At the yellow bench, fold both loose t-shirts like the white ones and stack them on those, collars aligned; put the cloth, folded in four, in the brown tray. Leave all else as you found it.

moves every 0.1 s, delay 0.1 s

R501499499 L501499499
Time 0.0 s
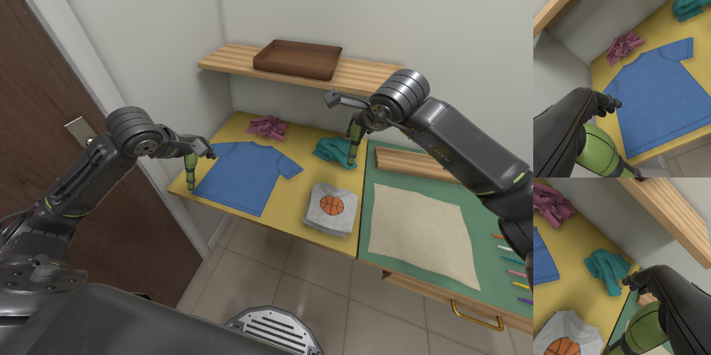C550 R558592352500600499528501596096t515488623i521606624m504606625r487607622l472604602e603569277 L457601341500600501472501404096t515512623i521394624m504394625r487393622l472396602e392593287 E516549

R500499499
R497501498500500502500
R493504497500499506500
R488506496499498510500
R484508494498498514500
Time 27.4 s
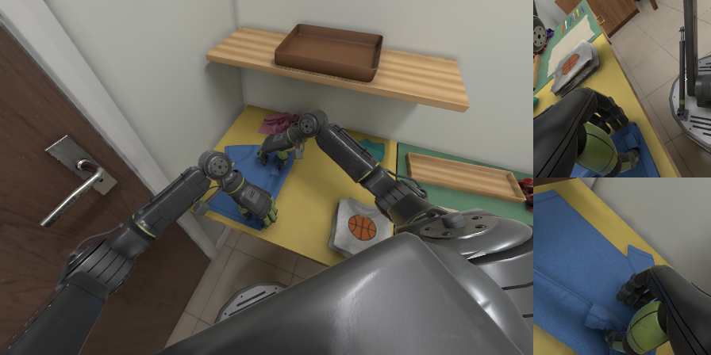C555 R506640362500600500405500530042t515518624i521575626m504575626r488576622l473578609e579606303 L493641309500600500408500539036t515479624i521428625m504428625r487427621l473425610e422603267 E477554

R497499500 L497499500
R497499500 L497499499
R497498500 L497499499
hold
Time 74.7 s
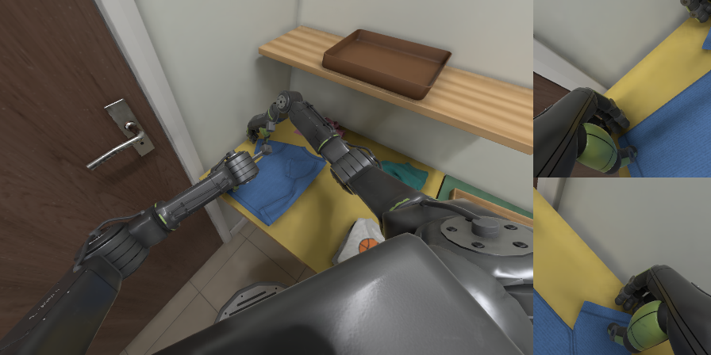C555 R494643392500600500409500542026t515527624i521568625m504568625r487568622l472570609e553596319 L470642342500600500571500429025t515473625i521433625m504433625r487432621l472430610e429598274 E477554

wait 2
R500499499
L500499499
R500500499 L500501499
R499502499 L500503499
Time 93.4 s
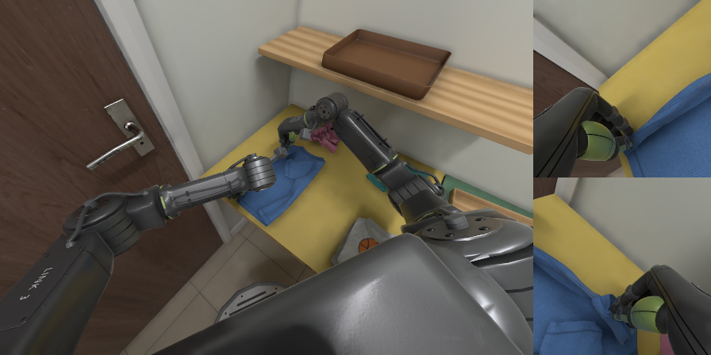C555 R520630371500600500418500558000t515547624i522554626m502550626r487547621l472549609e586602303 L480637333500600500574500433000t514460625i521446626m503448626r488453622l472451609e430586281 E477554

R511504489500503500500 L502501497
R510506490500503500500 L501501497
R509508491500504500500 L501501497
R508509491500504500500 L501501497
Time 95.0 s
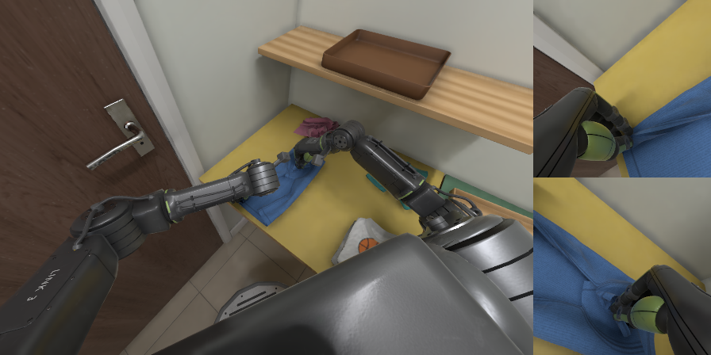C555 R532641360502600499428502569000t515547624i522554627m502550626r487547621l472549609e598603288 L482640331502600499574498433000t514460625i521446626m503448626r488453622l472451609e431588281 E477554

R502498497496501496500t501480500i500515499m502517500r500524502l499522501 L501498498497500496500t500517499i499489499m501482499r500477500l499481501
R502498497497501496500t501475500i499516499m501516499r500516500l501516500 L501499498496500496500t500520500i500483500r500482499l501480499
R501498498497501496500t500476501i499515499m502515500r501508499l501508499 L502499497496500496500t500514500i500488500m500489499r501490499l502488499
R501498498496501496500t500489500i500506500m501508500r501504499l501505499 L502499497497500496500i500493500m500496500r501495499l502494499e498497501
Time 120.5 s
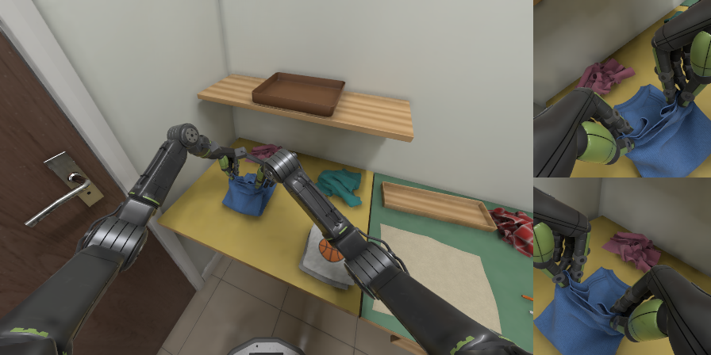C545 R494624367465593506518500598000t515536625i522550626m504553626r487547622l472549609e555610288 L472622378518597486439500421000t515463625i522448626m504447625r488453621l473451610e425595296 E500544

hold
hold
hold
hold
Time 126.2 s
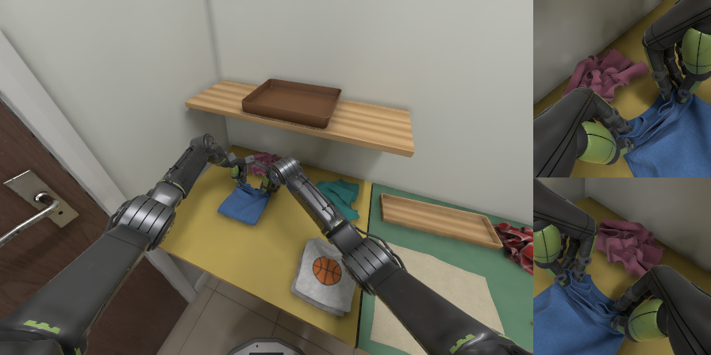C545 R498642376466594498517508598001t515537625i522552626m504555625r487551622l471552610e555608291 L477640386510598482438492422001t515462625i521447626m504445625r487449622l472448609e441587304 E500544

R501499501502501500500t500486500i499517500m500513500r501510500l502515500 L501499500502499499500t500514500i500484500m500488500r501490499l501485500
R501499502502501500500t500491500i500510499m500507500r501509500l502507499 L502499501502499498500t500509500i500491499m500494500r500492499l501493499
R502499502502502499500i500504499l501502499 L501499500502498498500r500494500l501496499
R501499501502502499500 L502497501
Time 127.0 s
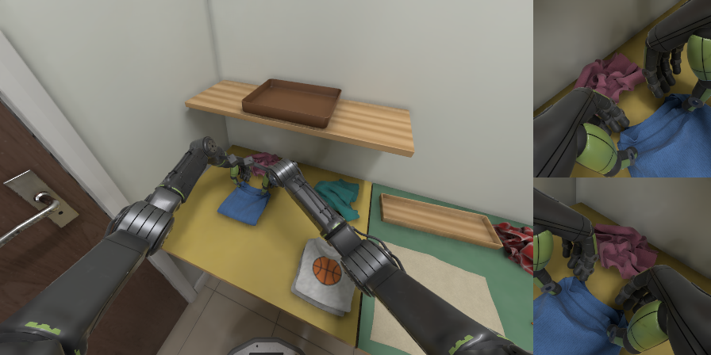C545 R499642378468595505521502598029t515525624i521568625m504568625r488569622l472571609e554609290 L478640388514598487441498419029t515475624i521431626m504431625r488431621l472429609e440590302 E500544

L500499499
hold
hold
hold
R502498502503502500500 L502498501502499498500
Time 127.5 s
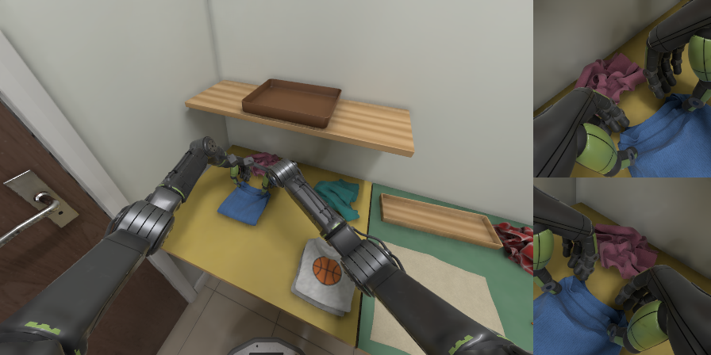C545 R499642378468595505521502598028t515526624i521568625m504568625r488569622l472571609e554609290 L478640389514598487441498419029t515475624i521431626m504431625r488431621l472429609e440590303 E500544

R504498504505503499500 L503498503504498497500
R504499504505502499500 L503499504505498497500
R503499505506502499500 L502498505505498497500
R503498505506502499500 L502498505505498497500
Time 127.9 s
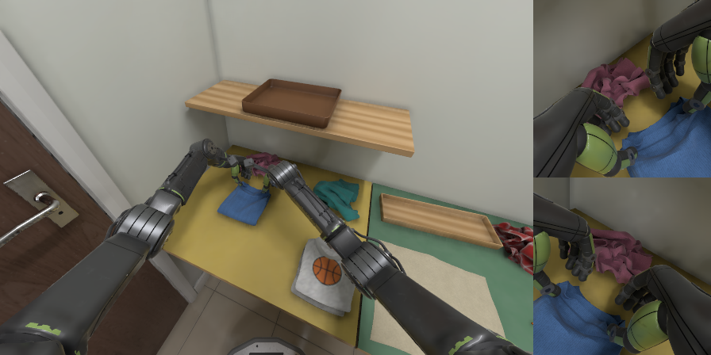C545 R500642381469594512524495597028t515526624i521568625m504568625r488569622l472571609e554610289 L479640391519598493443505418029t515475624i521431626m504431625r488431621l472429609e439591302 E500544

R503498505505502499500 L503499504505499497500
R504499505505503499500 L503499504505499497500
R503498505505503499500 L503498504504498497500
R502494502 L502494502503499498500
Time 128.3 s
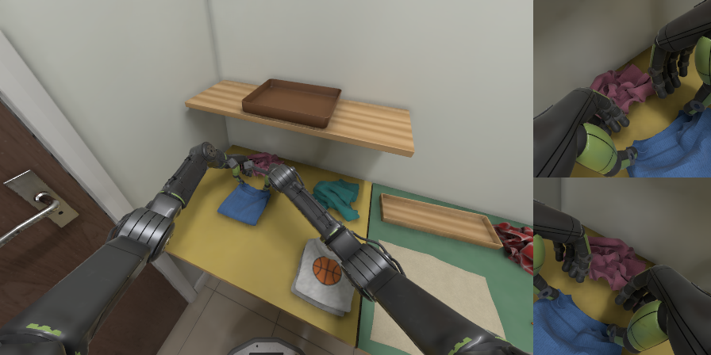C545 R502641384472594521528487595028t515526624i521568625m504568625r488569622l472571609e554610289 L480640394523597500445513417029t515475624i521431626m504431625r488431621l472429609e440593301 E500544

R501490499 L501490499
R500488498501500500500 L500488497
R500488498 L499489497
R500488498 L499489498
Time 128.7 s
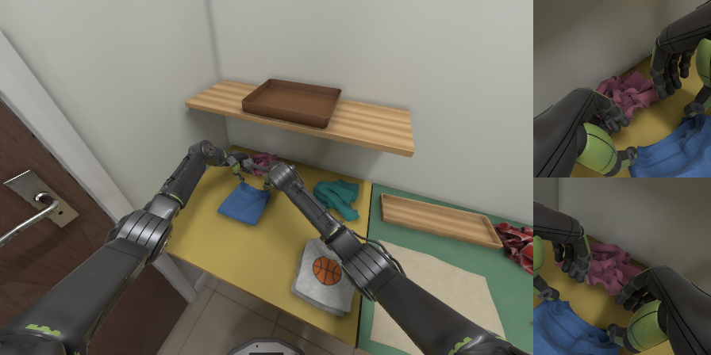C545 R502638384472593523528485595028t515526624i521568625m504568625r488569622l472571609e554610289 L481636394525597502446516417029t515475624i521431626m504431625r488431621l472429609e438594300 E500544

R500489498 L500489498
Re502496504 L501492498
R501497499
hold
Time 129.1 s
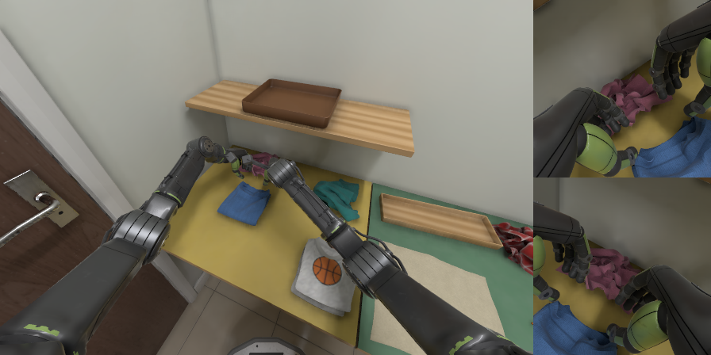C545 R502634384472593523528485595028t515526624i521568625m504568625r488569622l472571609e555609290 L480633394525597502446516417029t515475624i521431626m504431625r488431621l472429609e437594300 E500544

R500499499
B499500500
B492502497
B479506493
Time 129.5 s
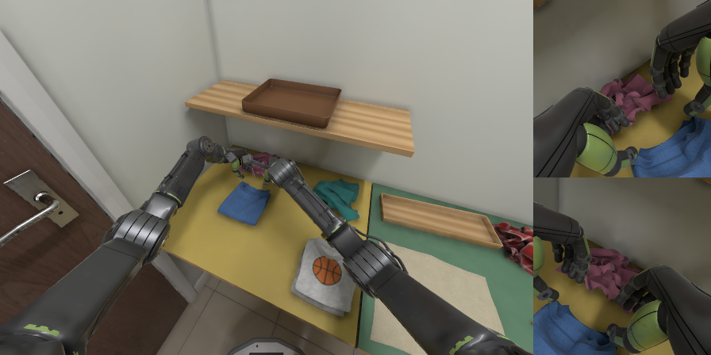C545 R502635384472593523528485595028t515526624i521568625m504568625r488569622l472571609e555609290 L480633394524597502446515417029t515475624i521431626m504431625r488431621l472429609e437594300 E500544

B464511489
B453515486
B447516484
B447516484
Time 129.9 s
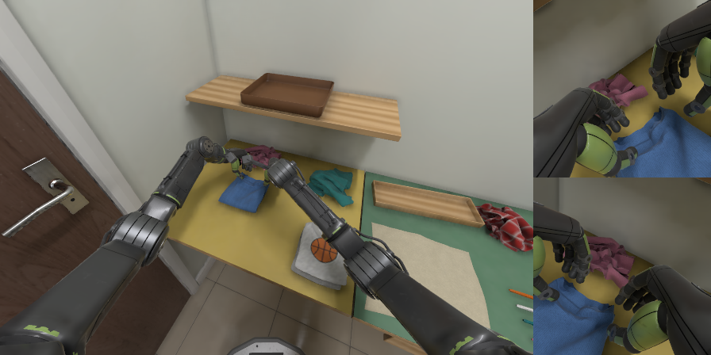C545 R502634383472593523528485595028t515526624i521568625m504568625r488569622l472571609e556609292 L480633393524597502446516417029t515475624i521431626m504431625r488431621l472429609e437595302 E500544

B452515485
B461512487
B475507492
B489503497
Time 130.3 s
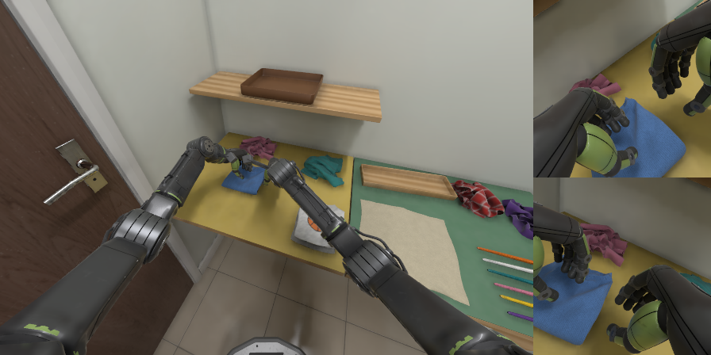C544 R502634385472593523528485595028t515526624i521568625m504568625r488569622l472571609e556609293 L481633395525597503446516417029t515475624i521431626m504431625r488431621l472429609e438594303 E500544

hold
hold
hold
hold
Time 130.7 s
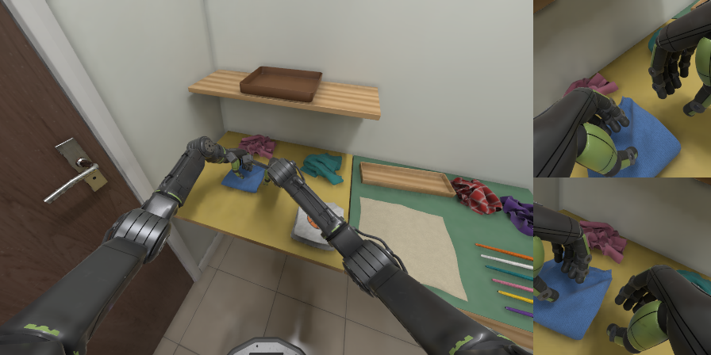C545 R502635384472593523528485595028t515526624i521568625m504568625r488569622l472571609e555609289 L480634394524597502446515417029t515475624i521431626m504431625r488431621l472429609e437593300 E500544

hold
hold
hold
hold
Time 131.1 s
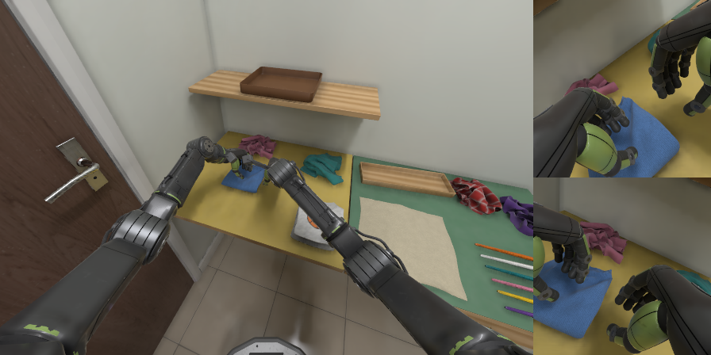C544 R502634384472593523528485595028t515526624i521568625m504568625r488569622l472571609e556609290 L480633394524597502446516417029t515475624i521431626m504431625r488431621l472429609e437594300 E500544

hold
hold
E496507
E491515
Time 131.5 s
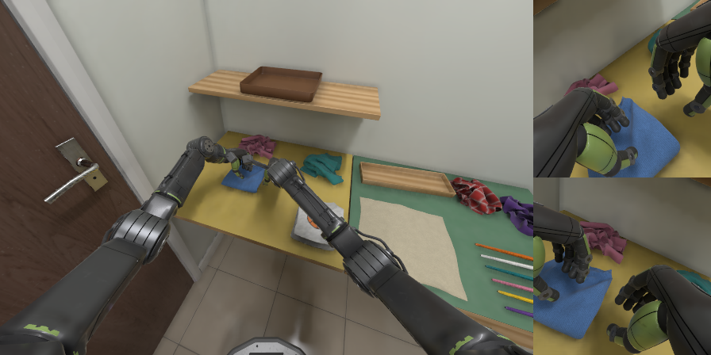C545 R502634384472593523528485595028t515526624i521568625m504568625r488569622l472571609e555609290 L480633394525597502446516417029t515475624i521431626m504431625r488431621l472429609e437594300 E500544

E489517
hold
hold
hold
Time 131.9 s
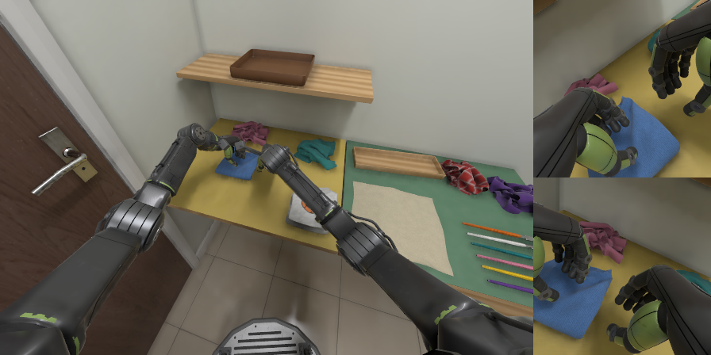C548 R495633384471593522524485596028t515526624i521568625m504568625r488569622l472571609e553608293 L474632393524597503449516415029t515475624i521431626m504431625r488431621l472429609e434593298 E497547

hold
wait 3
R516494488500499498500 L499498497501499501500t500507500i500493500m500493500r500493500l500493500
R531489477499499496500 L497498496501497502500
R537487472499498495500 L497497495501497502500i500495500r500494500
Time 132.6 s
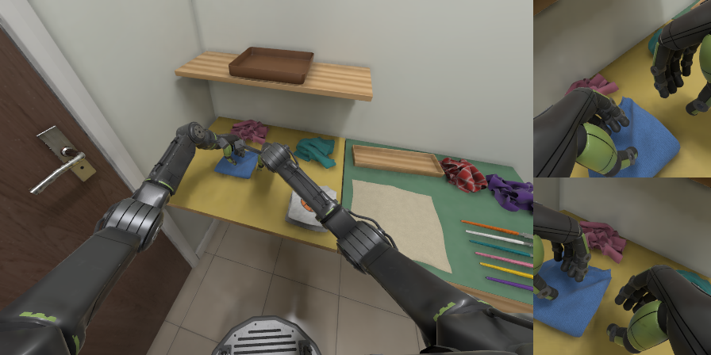C548 R498632382472594521524485596028t515526624i521568625m504568625r488569622l472571609e556609292 L473631393524597504450516415031t515476624i521430626m504430625r488430622l472428609e434593297 E497547

R536487472499498495500 L498496495502497502500
R536487473499498495500 L498498495502497502500
R536487474499498495500 L497498495502497501500
R536487473499498495500e534498489 L496498495501496501500
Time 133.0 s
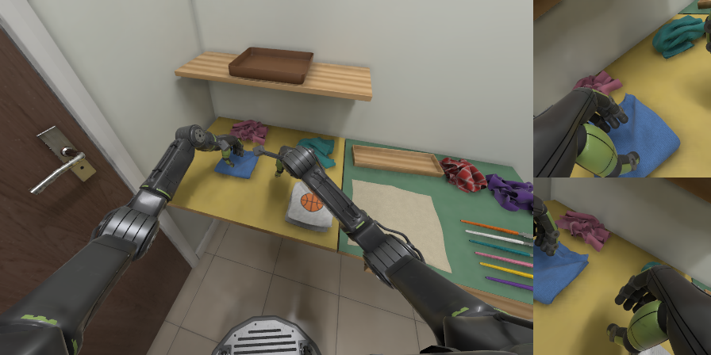C548 R513627371479596520520484597028t515526624i521568625m504568625r488569622l472571609e570612286 L472631392521598507454516413042t515482624i521425626m504424625r488424622l472423609e431597295 E497547

R535488473499498495500e534496489 L497497496501496502500
R536487473499498494500 L497497496501497502500
R537488473499499494500 L497498495501497502500
R539491475499500496500 L497498495502497502500
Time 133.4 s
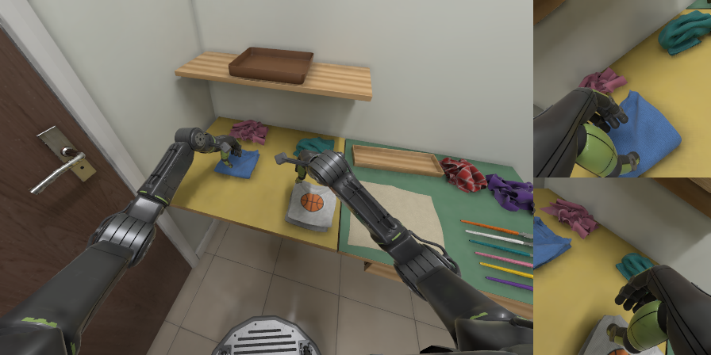C548 R529622359486597518516484597028t515526624i521568625m504568625r488569622l472571609e585612280 L470630390518598510458517411042t515482624i521425626m504424625r488424622l472423609e428599293 E497547

R542494478499501497500 L498499496502497502500
R544495480499502497500 L498500496502497502500
R545495480499502497500 L498500496502497502500
R545495480499502497500e537483473 L498500496501497502500
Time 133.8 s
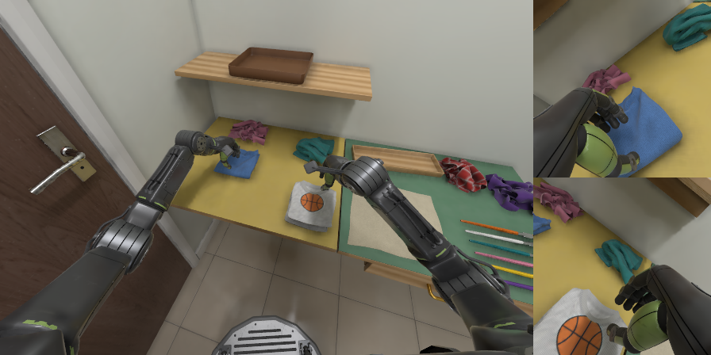C548 R548619349491598518517484597028t515526624i521568625m504568625r488569622l472571609e599609270 L469630389514598514462518409042t515482624i521425626m504424625r488424622l472423609e427602291 E497547

R544495480499502496500e536479471 L498500496501497502500
R543495480499502496500 L497500496502497502500
R543496479499502497500 L497499496502497501500
R544496479499502497500 L497500496501497501500
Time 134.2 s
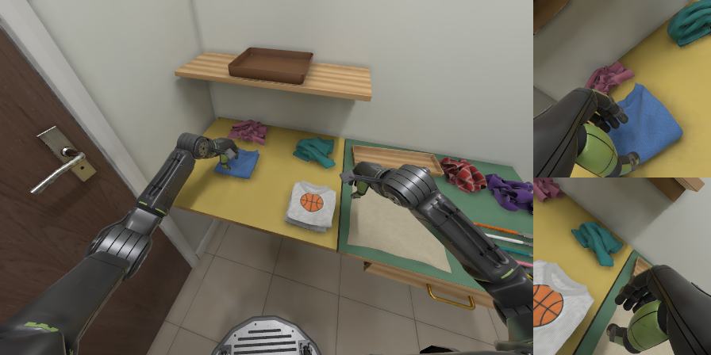C548 R568618340497599517519484597028t515526624i521568625m504568625r488569622l472571609e615601257 L468631388510598517466519408042t515482624i521425626m504424625r488424622l472423609e426604289 E497547

R544495479500502497500 L497500496501497502500
R542495480500501497500e520471461 L498500496502498502500
R539495482499501497500e507490464 L498500496502498502500
R528497487499502498500 L498505497501498501500
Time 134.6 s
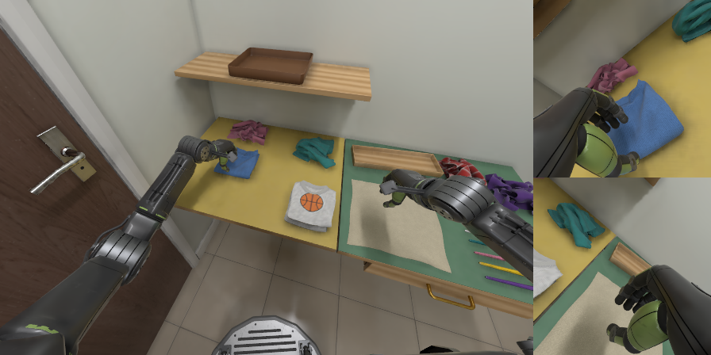C548 R587616332501599516520484597028t515526624i521568625m504568625r488569622l472571609e627586239 L467631387507598519469520407042t515482624i521425626m504424625r488424622l472423609e425606287 E497547

R515498493 L499508499
R508499497 L499511500
R507499497500500499500 L500510500
R506499497 L500510499
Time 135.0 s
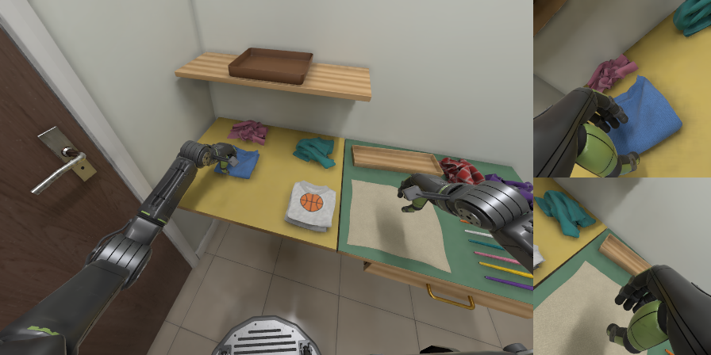C548 R596616328503599515521485596028t515526624i521568625m504568625r488569622l472571609e626587231 L466635387506598520471521407042t515482624i521425626m504424625r488424622l472423609e425607286 E497547

R506499497 L499510498
L499506498
R501499498 L499501499
hold
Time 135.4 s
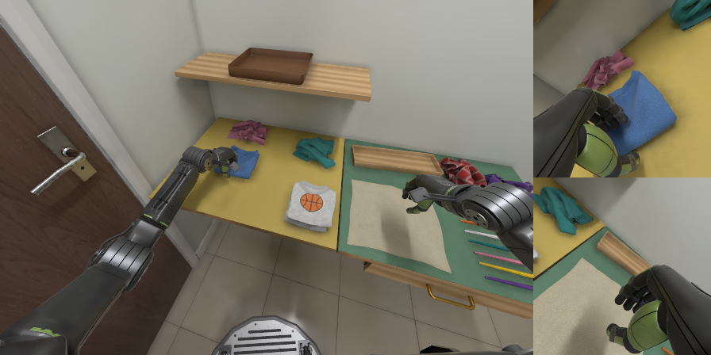C548 R599616327503599515521484596028t515526624i521568625m504568625r488569622l472571609e626588229 L466639386506598520471521407042t515482624i521425626m504424625r488424622l472423609e426609285 E497547

hold
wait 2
R498498499
R497498499 L498499500
hold
